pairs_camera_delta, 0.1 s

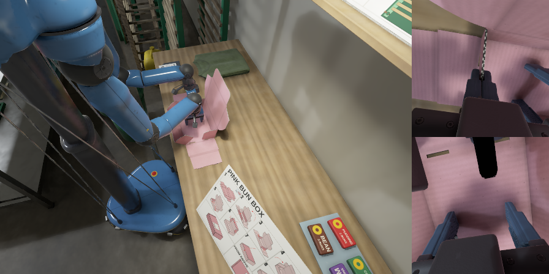R -68 -92 1250, -6 37 93, 96 -22 15, 75. L -73 -199 1275, 11 57 82, 26 78 -57, 5. Base. Camera 970, -1 -59 -81

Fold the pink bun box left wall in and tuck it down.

R: position x=+1 y=+2 z=-8 rotation rx=-2.2 ry=+0.9 rz=+0.3 grip=+5 | L: position x=-5 y=+9 z=+11 rotation rx=-0.5 ry=-0.9 rz=+1.1 grip=-1 | base forward=+0 left=+0 turn_left=+0.0
